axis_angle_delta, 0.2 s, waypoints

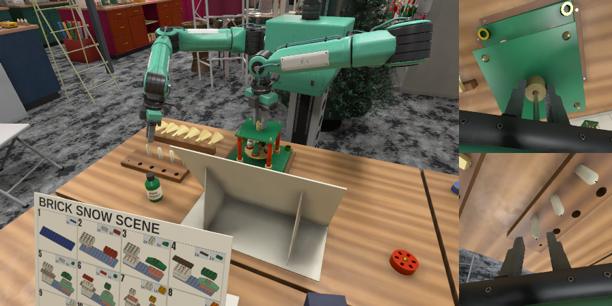R 696 -372 102, 24 -17 -96, 57 82 0, 33. L 506 0 167, -1 1 -100, 30 95 0, 27. Base. Camera 1243 337 606, -69 -44 -57, -52 85 -3

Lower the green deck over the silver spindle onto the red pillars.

right position: 0.4 -0.2 -1.2
left position: 0.0 0.0 -0.2; gripper: 1.7
base: 0.0 0.0 0.0
